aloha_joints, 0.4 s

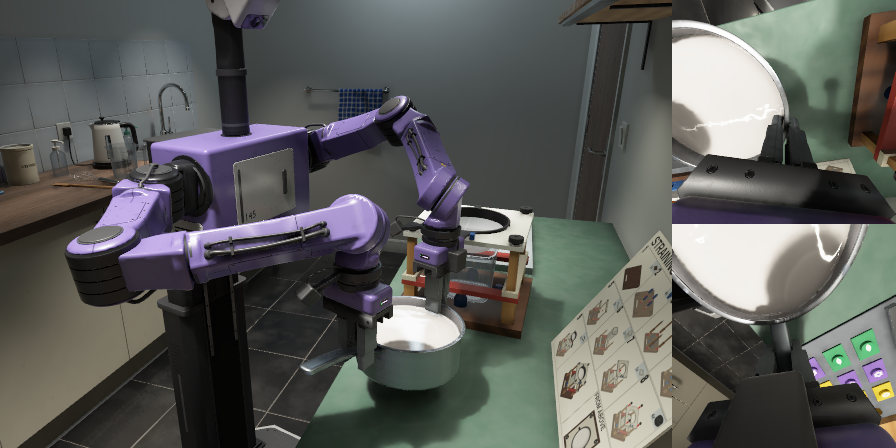R joints 84 56 101 101 48 119 104, 512 -256 140, -1 0 -100, 99 -17 -1, 23. L joints 113 0 59 67 -29 -87 71, 549 -33 137, -1 -1 -100, 16 99 -1, 10. Torso joints 764. Base. Camera 846 -824 578, -51 79 -32, 84 54 -2
[1.967, -0.001, 1.021, 1.165, -0.513, -1.515, 1.235, 0.11, 1.462, 0.979, 1.759, 1.769, 0.837, 2.070, 1.823, 0.24, 0.764, 0.000, 0.000, 0.000]

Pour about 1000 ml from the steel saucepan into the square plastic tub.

[2.040, 0.018, 1.071, 1.054, -0.396, -1.718, 1.164, 0.00, 1.632, 0.888, 1.747, 1.692, 0.833, 2.240, 1.808, 0.00, 0.766, 0.000, 0.000, 0.000]
